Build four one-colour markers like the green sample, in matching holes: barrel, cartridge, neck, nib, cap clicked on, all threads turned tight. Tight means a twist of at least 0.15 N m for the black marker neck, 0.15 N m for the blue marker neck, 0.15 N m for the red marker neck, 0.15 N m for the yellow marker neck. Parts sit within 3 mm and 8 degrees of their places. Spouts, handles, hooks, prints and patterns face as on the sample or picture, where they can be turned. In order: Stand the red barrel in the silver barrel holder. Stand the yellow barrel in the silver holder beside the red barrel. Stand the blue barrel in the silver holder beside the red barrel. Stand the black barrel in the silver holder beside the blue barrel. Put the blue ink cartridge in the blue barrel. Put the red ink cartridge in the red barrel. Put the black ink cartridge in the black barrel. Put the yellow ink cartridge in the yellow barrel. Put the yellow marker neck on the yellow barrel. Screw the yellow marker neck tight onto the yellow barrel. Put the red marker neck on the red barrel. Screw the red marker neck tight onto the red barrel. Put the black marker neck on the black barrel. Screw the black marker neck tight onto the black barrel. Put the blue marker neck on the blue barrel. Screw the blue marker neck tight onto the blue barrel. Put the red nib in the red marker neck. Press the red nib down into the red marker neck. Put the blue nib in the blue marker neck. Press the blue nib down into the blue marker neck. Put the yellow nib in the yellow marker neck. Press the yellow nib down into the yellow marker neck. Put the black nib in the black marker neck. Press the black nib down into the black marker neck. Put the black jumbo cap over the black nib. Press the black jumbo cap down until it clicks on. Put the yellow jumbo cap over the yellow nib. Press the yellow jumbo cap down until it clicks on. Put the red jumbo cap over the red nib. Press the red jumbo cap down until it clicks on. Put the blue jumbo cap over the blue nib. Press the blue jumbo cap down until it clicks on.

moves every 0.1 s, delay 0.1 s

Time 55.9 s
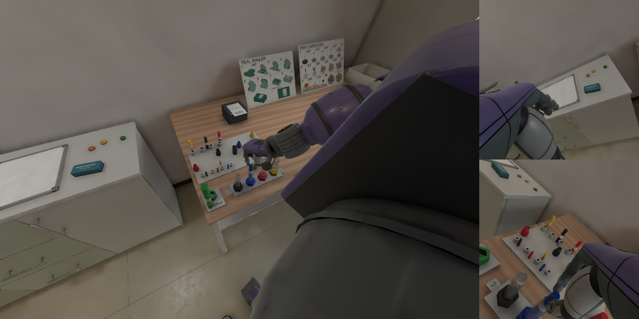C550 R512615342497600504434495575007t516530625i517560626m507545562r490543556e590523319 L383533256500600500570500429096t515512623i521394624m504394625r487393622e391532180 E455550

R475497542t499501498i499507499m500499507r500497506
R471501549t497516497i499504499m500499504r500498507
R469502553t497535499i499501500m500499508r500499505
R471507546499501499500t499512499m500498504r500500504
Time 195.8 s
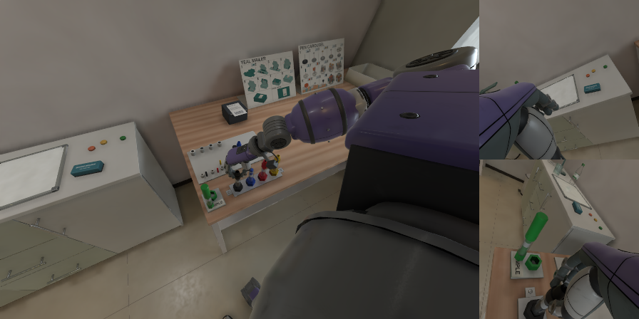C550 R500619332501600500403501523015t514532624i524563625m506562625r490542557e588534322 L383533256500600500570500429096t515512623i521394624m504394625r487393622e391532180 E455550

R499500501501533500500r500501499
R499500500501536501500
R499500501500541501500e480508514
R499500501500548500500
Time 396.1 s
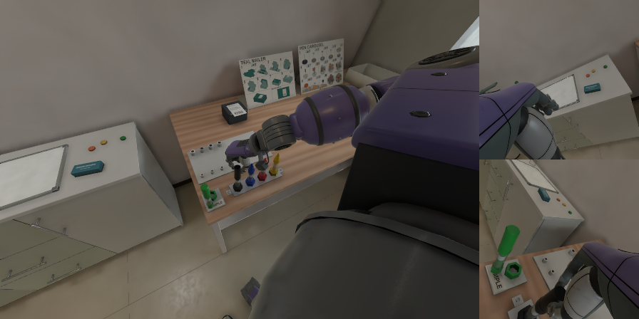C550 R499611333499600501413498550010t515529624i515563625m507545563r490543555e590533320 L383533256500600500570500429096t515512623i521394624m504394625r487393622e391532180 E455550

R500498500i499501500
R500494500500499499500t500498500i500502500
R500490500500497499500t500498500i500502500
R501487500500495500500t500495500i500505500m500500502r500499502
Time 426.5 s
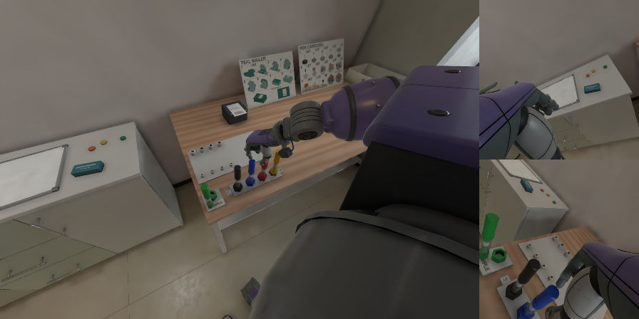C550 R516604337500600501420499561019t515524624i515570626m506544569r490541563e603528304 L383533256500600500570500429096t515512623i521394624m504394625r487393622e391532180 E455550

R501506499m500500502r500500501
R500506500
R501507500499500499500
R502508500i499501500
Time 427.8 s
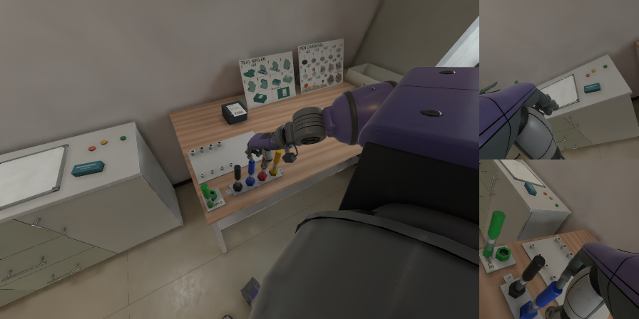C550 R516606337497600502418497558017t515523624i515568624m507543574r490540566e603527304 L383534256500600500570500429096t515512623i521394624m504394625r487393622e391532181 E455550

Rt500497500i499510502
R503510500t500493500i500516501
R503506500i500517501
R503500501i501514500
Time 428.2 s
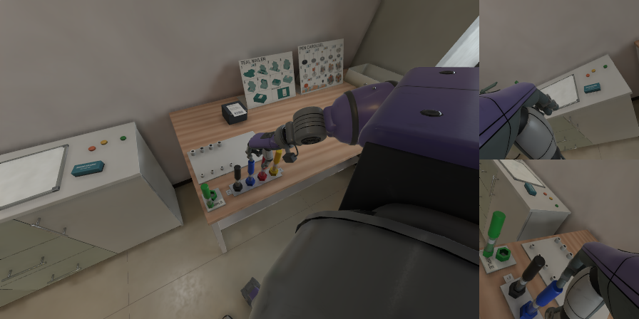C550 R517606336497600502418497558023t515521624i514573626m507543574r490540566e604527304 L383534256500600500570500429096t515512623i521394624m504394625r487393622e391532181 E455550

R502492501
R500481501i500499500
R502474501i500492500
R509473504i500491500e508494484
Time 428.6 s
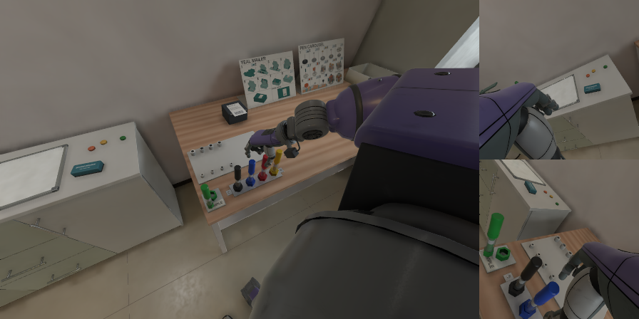C550 R518602336500600500419500558033t515517624i515586626m507543574r490540566e604526302 L383533256500600500570500429096t515512623i521394624m504394625r487393622e391532180 E455550

R517476510
R525482515
R529488518
R525492515
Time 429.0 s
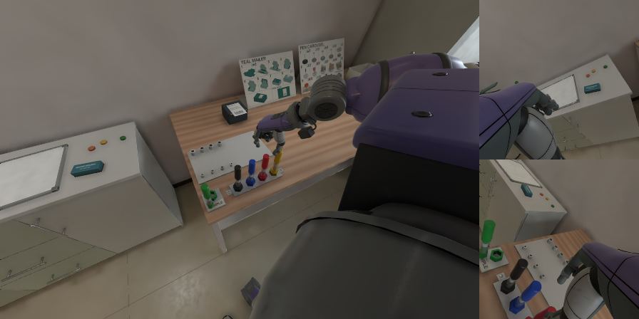C550 R525591340500600500419500558029t515516624i515577626m507543574r490540566e608521293 L384533256500600500570500429096t515512623i521394624m504394625r487393622e391532180 E455550

R518496510e504498490
R508499505
R502500502
hold
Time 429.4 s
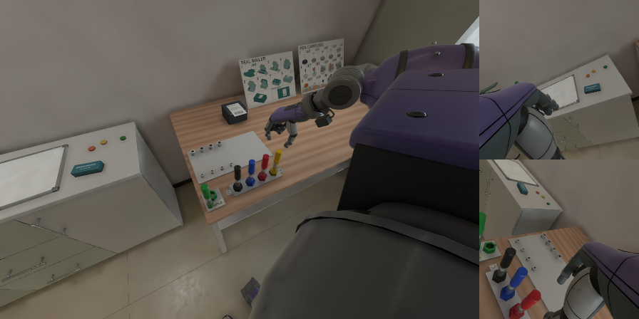C550 R532589345500600500419500558029t515516624i515577626m507543574r490540566e610520289 L383533256500600500570500429096t515512623i521394624m504394625r487393622e391532180 E455550

hold
hold
hold
hold
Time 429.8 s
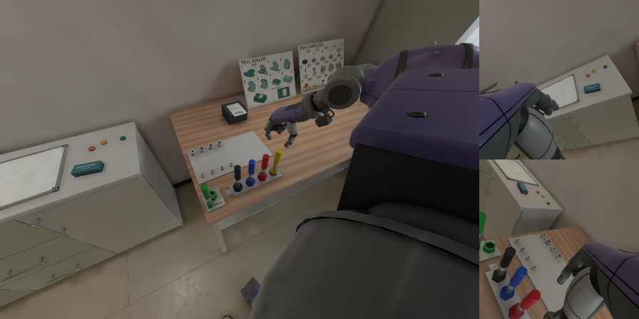C550 R533589345500600500419500558029t515516624i515577626m507543574r490540566e610520289 L383533256500600500570500429096t515512623i521394624m504394625r487393622e391532180 E455550

hold
hold
hold
hold
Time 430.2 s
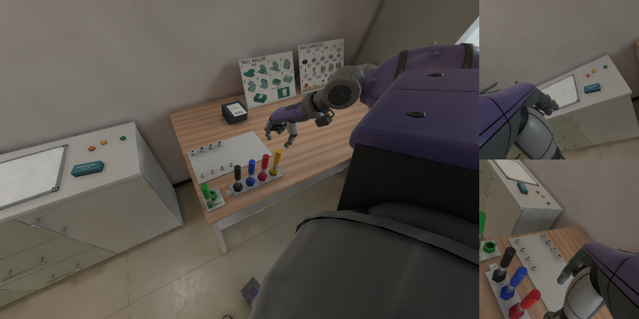C550 R533589345500600500419500558029t515516624i515577626m507543574r490540566e610520289 L383533256500600500570500429096t515512623i521394624m504394625r487393622e391532180 E455550

done
